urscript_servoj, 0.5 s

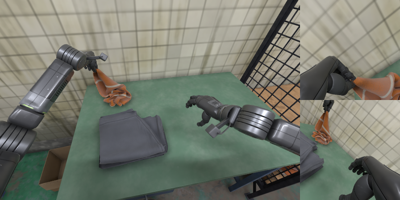R joints 11 74 -18 141 34 -55 50, 400 -246 982, 33 9 -94, 91 24 34, 70, tips 15 4 124, 21 89 125, 4 89 125, -13 90 122, -27 89 109. L joints 68 22 -45 71 24 -64 35, 722 180 1041, 36 1 -93, -93 -1 -36, 0, tips 13 -39 125, 22 -50 126, 3 -48 126, -12 -47 122, -27 -48 109. Torso joints 309. Base. Head -9 43. Camera 88 -14 1403, 70 -11 -70, -15 -99 0
servoj([0.1972, 1.2875, -0.3113, 2.4693, 0.5932, -0.9616, 0.8693]) # right
rq_move(70) # right
set_thumb([0.015, 0.004, 0.124]) # right
set_index([0.021, 0.089, 0.125]) # right
set_middle([0.004, 0.089, 0.125]) # right
set_ring([-0.013, 0.090, 0.122]) # right
set_little([-0.027, 0.089, 0.109]) # right
servoj([1.1901, 0.3884, -0.7941, 1.2438, 0.4120, -1.1098, 0.6105]) # left
rq_move(255) # left
set_thumb([0.013, -0.039, 0.125]) # left
set_index([0.022, -0.050, 0.126]) # left
set_middle([0.003, -0.048, 0.126]) # left
set_ring([-0.012, -0.047, 0.122]) # left
set_little([-0.027, -0.048, 0.109]) # left
set_torso([0.309])
set_base([0.000, 0.000, 0.0000])
set_head([-0.1486, 0.7488])

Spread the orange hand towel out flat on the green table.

rq_move(71) # right
set_thumb([0.015, 0.005, 0.124]) # right
set_index([0.021, 0.090, 0.125]) # right
set_middle([0.004, 0.090, 0.125]) # right
set_little([-0.028, 0.091, 0.108]) # right
servoj([1.1972, 0.3852, -0.7922, 1.2479, 0.4083, -1.1155, 0.6127]) # left
set_thumb([0.021, -0.078, 0.102]) # left
set_index([0.018, -0.026, 0.114]) # left
set_middle([0.006, -0.037, 0.119]) # left
set_head([-0.1459, 0.7488])
